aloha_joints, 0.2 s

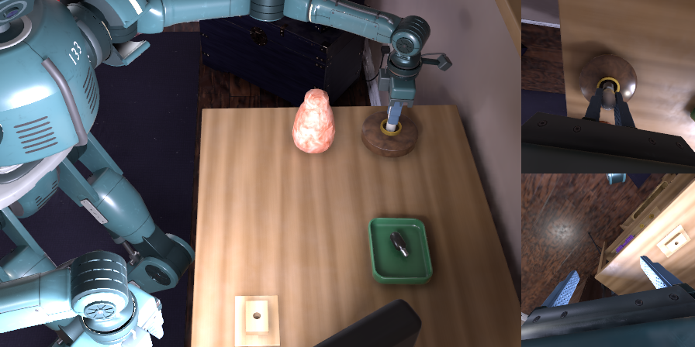R joints 105 51 -93 94 -80 98 -137, 482 -268 973, 0 0 -100, 0 100 0, 110. L joints 79 56 -76 52 82 -90 -156, 535 517 834, 0 0 -100, 48 -88 0, 21. Torso joints 306. Base. Camera 841 -493 1823, -35 55 -76, 84 54 0
[1.371, 0.969, -1.328, 0.899, 1.436, -1.566, -2.728, 0.19, 1.838, 0.890, -1.626, 1.640, -1.391, 1.711, -2.383, 1.00, 0.306, 0.000, 0.000, 0.000]

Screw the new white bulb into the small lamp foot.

[1.373, 0.963, -1.329, 0.891, 1.435, -1.566, -2.730, 0.28, 1.838, 0.889, -1.626, 1.639, -1.391, 1.711, -2.383, 1.00, 0.306, 0.000, 0.000, 0.000]
